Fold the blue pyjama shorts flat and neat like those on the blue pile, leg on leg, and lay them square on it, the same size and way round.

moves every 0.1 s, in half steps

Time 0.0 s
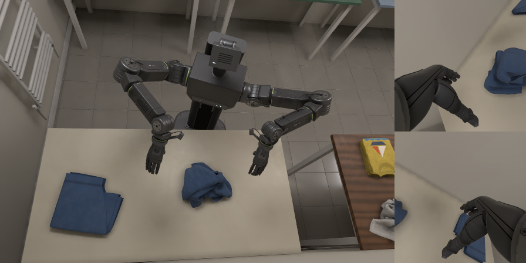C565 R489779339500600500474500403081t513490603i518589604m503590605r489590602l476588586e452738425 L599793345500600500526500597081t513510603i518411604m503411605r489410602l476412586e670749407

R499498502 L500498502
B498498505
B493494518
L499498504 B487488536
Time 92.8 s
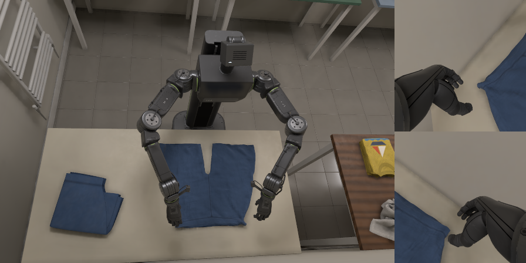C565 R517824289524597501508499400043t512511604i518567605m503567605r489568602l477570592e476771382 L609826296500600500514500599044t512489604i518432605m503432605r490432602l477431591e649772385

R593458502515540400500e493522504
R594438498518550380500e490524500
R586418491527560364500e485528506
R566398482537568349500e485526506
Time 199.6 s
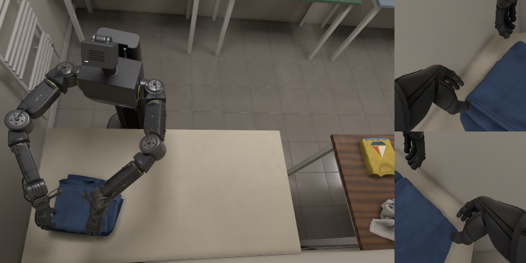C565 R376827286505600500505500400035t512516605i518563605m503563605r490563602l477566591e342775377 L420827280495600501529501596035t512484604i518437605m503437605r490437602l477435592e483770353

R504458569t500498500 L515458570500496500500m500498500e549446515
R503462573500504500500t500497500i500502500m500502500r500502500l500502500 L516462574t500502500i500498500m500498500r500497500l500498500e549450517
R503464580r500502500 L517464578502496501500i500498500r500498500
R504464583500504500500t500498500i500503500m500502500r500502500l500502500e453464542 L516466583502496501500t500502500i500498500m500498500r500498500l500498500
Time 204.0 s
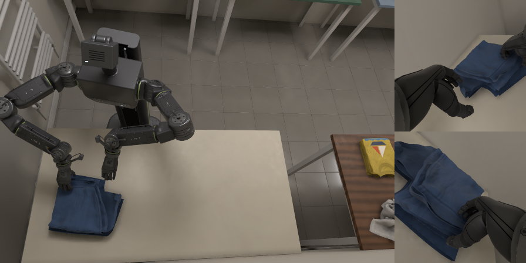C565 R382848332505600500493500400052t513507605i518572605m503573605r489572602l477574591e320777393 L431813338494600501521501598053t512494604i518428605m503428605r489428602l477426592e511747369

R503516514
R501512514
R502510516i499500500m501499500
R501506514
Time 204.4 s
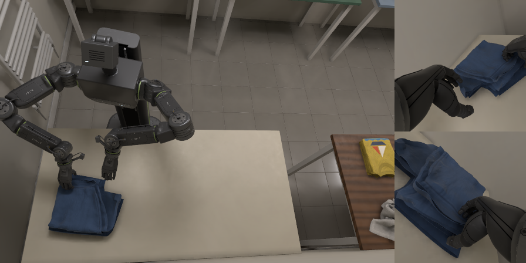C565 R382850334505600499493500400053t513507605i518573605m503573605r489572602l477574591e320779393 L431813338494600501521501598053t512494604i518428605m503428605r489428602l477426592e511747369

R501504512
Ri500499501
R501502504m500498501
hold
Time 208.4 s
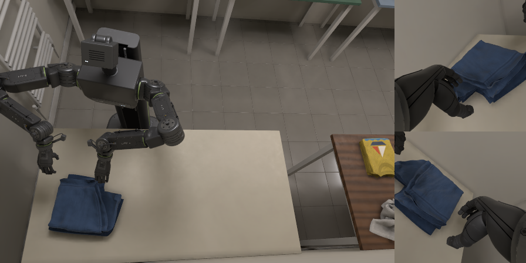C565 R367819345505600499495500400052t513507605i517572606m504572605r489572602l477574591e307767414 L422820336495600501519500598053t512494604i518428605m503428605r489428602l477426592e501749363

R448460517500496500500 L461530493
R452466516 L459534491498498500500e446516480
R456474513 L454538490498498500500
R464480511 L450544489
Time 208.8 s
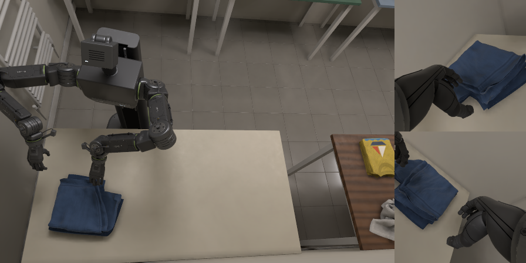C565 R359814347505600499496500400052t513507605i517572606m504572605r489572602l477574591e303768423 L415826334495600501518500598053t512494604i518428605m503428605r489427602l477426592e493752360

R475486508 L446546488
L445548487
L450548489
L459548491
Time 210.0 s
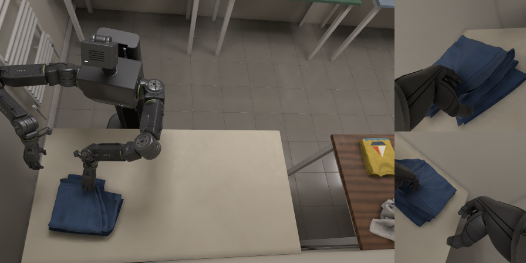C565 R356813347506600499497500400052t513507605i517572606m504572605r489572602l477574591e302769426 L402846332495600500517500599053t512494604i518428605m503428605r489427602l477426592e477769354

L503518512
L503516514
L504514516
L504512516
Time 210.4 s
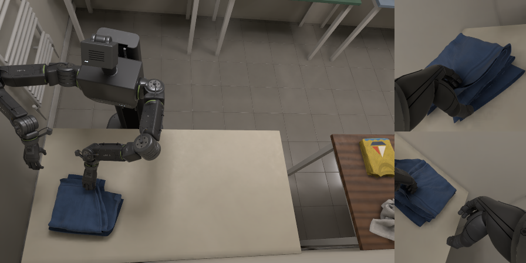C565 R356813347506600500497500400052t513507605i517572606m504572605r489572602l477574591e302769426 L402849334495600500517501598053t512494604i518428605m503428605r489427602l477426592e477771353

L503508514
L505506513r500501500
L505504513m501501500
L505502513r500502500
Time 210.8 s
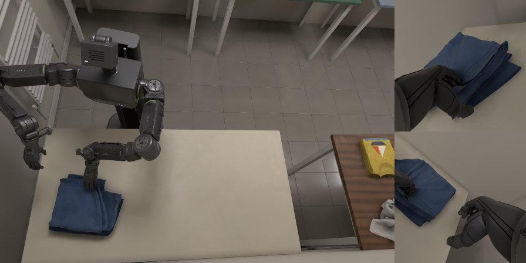C565 R356813347506600500497500400052t513507605i517572606m504572605r489572602l477574591e302769426 L402850336495600500517501598054t512494604i518428605m504427605r489426602l477426592e477772353

L503502514
L503502514
L503502514r500502500
L503500512i499501500
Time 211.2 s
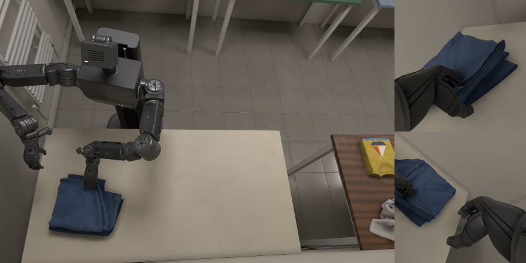C565 R356813347506600500497500400052t513507605i517572606m504572605r489572602l477574591e302769426 L403850337495600500517501598054t512494604i518427605m504427605r489427602l477426592e477772353

L503500512
L502500510m499502500
Li500502501
hold
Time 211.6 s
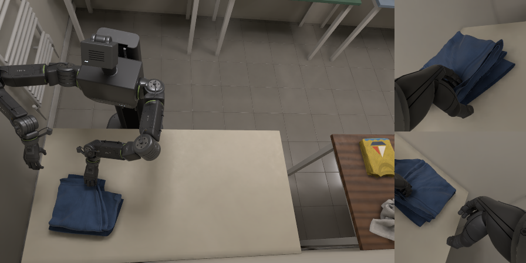C565 R356813347506600500497500400052t513507605i517572606m504572605r489572602l477574591e302769426 L403850338495600500517501598053t512494604i517428605m503428605r489428602l477426592e477772353

L503500503
hold
hold
hold
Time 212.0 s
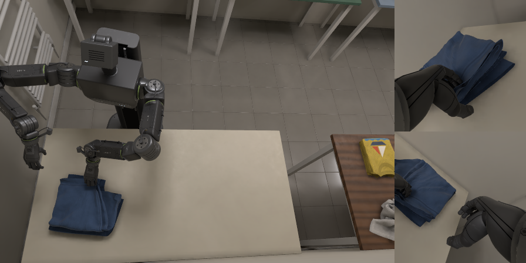C565 R356813347506600500497500400052t513507605i517572606m504572605r489572602l477574591e302769426 L403850339495600500517501598053t512494604i517428606m503428605r489428602l477426592e477772353

hold
R504498501 Li500501499
hold
hold
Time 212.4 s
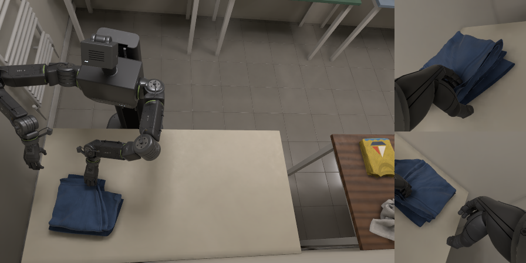C565 R357813347506600500497500400052t513507605i517572606m504572605r489572602l477574591e302769426 L403850339495600500517501598052t512494604i517429605m503428605r489428602l477426592e477772353

Li501500500r500500501
Li501499500
hold
hold
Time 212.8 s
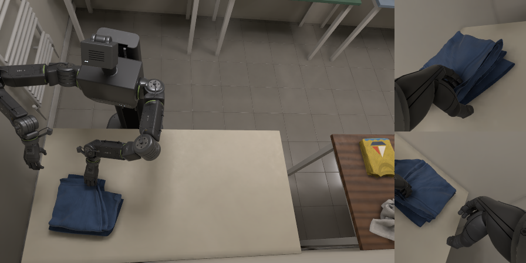C565 R357813347506600500497500400052t513507605i517572606m504572605r489572602l477574591e302769426 L403850339495600500517501598053t512494604i518428605m503428605r489427603l477426592e477772353

hold
L502494501r500501499e496492501
L502486501
L502478501i499500500
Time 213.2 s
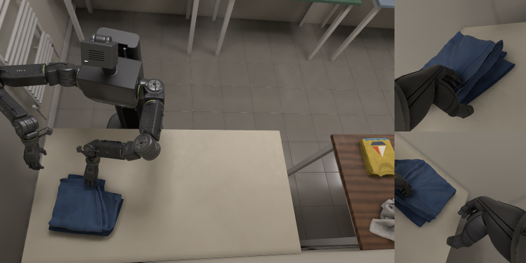C565 R357813347506600500497500400052t513507605i517572606m504572605r489572602l477574591e302768426 L403849339495600500517501598053t512494604i518428605m503428605r489428602l477426592e476771353

L503474503
R502498501 L503468503m500499500
L505464505r500499500
L509456504
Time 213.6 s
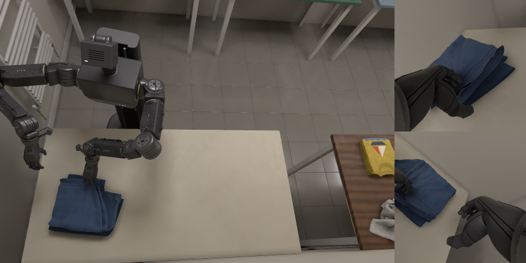C565 R357813347506600500497500400052t513507605i517572606m504572605r489572602l477574591e302768426 L403844339495600500517501598053t512494604i517428605m503428605r489428602l477426592e478768354

L515448504
L533442502e542456510
L554434501
L572436499
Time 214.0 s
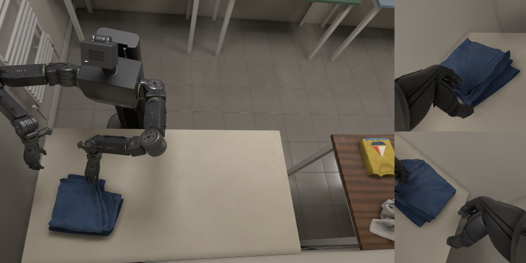C565 R357813347506600500497500400052t513507605i517572606m504572605r489572602l477574591e302769426 L409835339494600500517501598053t512494604i517428605m503428605r489427602l477426592e483762355

L582440499
L586448498502502500500
L587454495e598472532
L589462495500504500500e595478537
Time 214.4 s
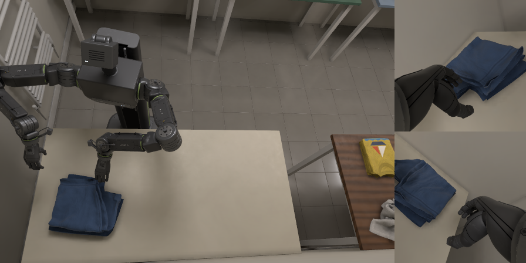C565 R357813347506600500497500400052t513507605i517572606m504572605r489572602l477574591e302769426 L423826338494600501518500598053t512494604i517428605m503428605r489427602l477426592e499756359

L589466495
L587472493
L583478494500502500500
L575484494
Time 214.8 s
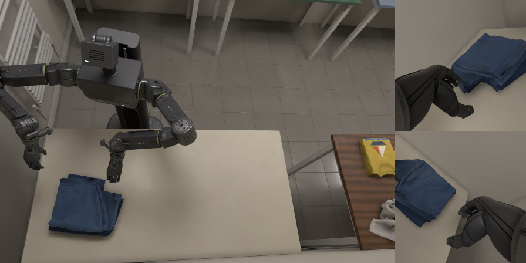C565 R357813347506600500497500400052t513507605i517572606m504572605r489572602l477574591e302769426 L437822337494600500520501598053t512494604i517428605m503428605r489427602l477426592e515755366

L565488497501502498500
L545492497
hold
L509498502500500500500
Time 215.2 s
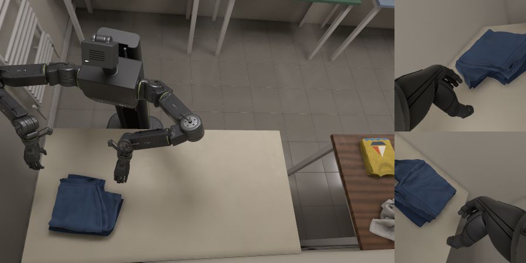C565 R357813347506600500497500400052t513507605i517572606m504572605r489572602l477574591e302769426 L444821337495600501520500598053t512494604i517428605m503428605r489427602l477426592e523756371

hold
L500498502
hold
hold
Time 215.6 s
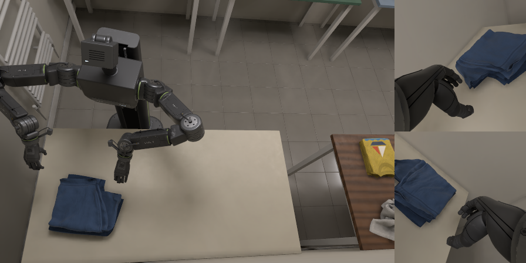C565 R357813347505600500497500400052t513507605i517572606m504572605r489572602l477574591e302769426 L444821337494600501520500598053t512494604i517428605m503428605r489427602l477426592e524756371

hold
L500500500
hold
hold
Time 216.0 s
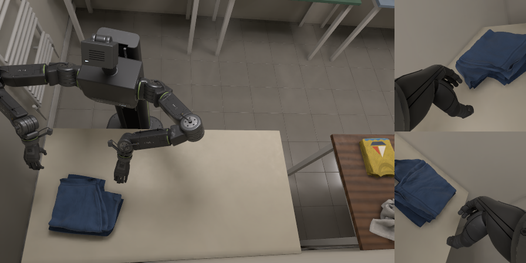C565 R357813347505600500497500400052t513507605i517572606m504572605r489572602l477574591e302769426 L444821336494600501520500598053t512494604i517428605m503428605r489427602l477426592e523756371

hold
R499496504t500497500i500502500m500503500r500502500l500502500 L511492503t500502500i500498500m500498500r500498500l500498499
R496492507i500503500r500503500l500503500 L520486505
R492488510t500496500i500504500m500504500r500504500l500504499 L531480507t500504500i500496500m500496500r500496500l500496499
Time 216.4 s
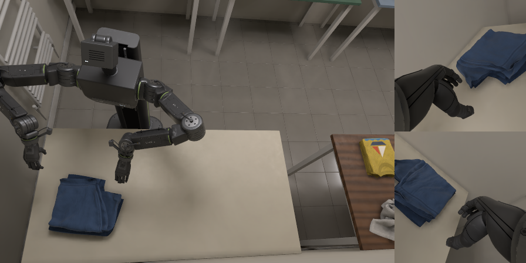C565 R356812348506600499497500400057t513505605i517574606m504574605r489574602l477576591e302769427 L445819337494600501520500598056t512495604i517426605m503426605r489426602l477426592e525756372

R491486514t500497500r500503500 L537478509t500502500i500498500m500499500r500499500l500497499e534496531
R487484515t500496500i500504500m500504500r500504500l500503499 L544474512t500505500i500495500m500496500r500496500l500494498
R485482516 L546472513t500501500i500499500m500499500r500499500l500498499
R485480516t500495500i500504500m500505500r500505500l500504498 L550468512t500505500i500495500m500494500r500495500l499495498
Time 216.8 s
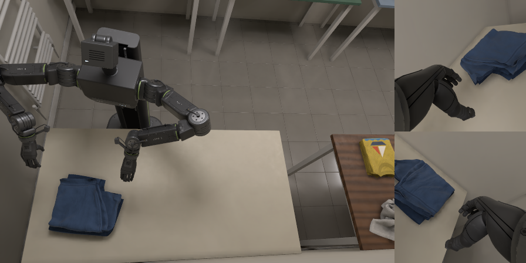C565 R354810350506600499497500400064t513501605i517578606m504578605r489578602l477579590e302769430 L451816338494600501520500598063t512498604i517423605m503423605r489423602l477422591e531756378

R486480518 L553468514t500501500i500499500m500498500r500498500l500499499
R484480518t500495500i500504500m500504500r500504500l500504498 L555466513t500506500i500495500m500494500r500494500l500495498
R484480520i500503500m500503500r500503500l499504498 L555466513t500501500i500499500m500499500r500499500l500499500
R484480518t500496500i500504500m500504500r500504500l499505498 L555466513t500506500i500495500m500494500r500494500l500496498
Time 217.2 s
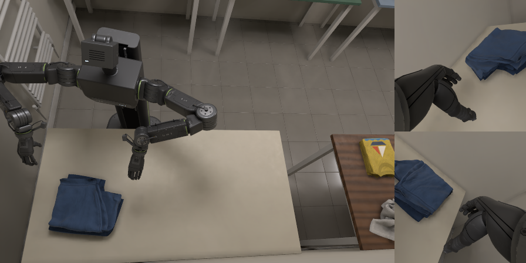C565 R351807353506600499497500400075t512495605i517583606m504583605r489583602l477581589e301770434 L461810340494600501520500598071t512503604i517419605m503419605r489418602l477418589e540759387

R486480518i500503500m500504500l499505498 L550468512t500501500i500499500m500499500r500499500l500499500
R485482516t500497499i500504499m500504500r500504500l499505497 L548472513t500506500i500496500m500494500r500494500l500495498
R487484515t500497499m500503500r500503500l500504498 L544474512t500502500i500498500m500498500r500498500l500498499
R489486513t500496499i500503499m500504500r500504500l500504498 L538476511t501506499i500495499m500494500r500495500l500496498
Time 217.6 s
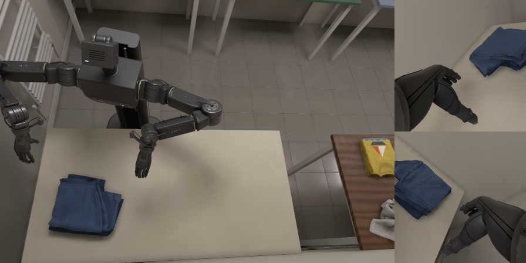C565 R349804355505600499497500400081t512493604i517585605m504587605r489587602l477584588e300771437 L468806342494600501520500598080t512507604i517415605m503414605r489414602l477415587e546763394

R490488511r500503500 L531480509i500496499r500496500
R494492508 L520486505
L511492503
hold
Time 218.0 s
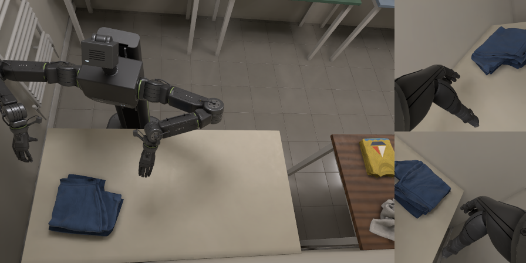C565 R348803356505600499497500400081t512490603i518589604m504589606r489590602l477588586e300772438 L472803343494600501520500598081t513511603i518411604m503410605r489410602l477412586e548766398

hold
L500500502
hold
hold
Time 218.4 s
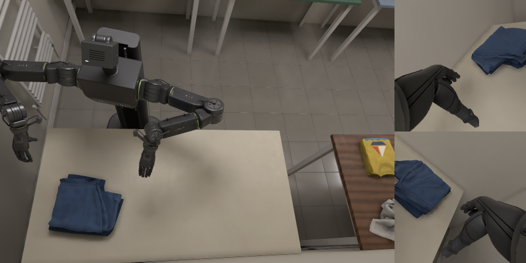C565 R348803356505600500497500400081t512490603i518589604m504589606r489590602l477588586e300772438 L472803343494600501520500598081t513511603i518411604m503410605r489410602l477412586e548766398

hold
hold
hold
hold
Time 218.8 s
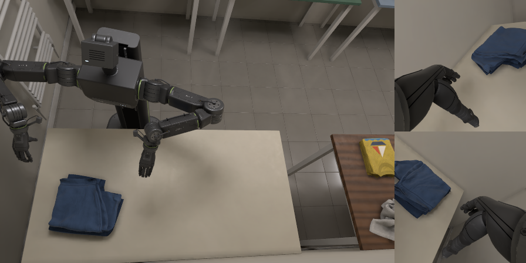C565 R348803356505600500497500400081t512490603i518589604m504589606r489590602l477588586e300772438 L472803343494600501520500598081t513511603i518411604m503410605r489410602l477412586e548766398

hold
hold
hold
hold
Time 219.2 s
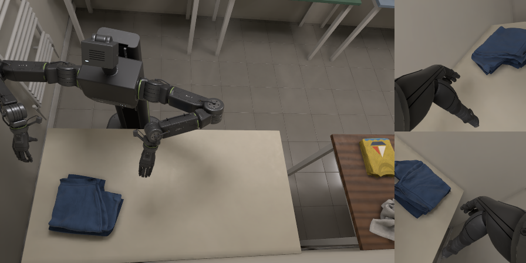C565 R348803356505600500497500400081t512490603i518589604m504589606r489590602l477588586e300772438 L472803343494600501520500598081t513511603i518411604m503410605r489410602l477412586e548766398

hold
hold
hold
hold
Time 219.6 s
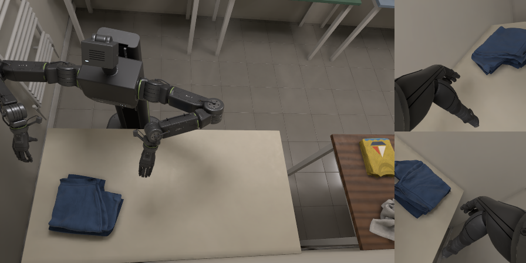C565 R348803356505600500497500400081t512490603i518589604m504589606r489590602l477588586e300772438 L472803343494600501520500598081t513511603i518411604m503410605r489410602l477412586e548766398

done
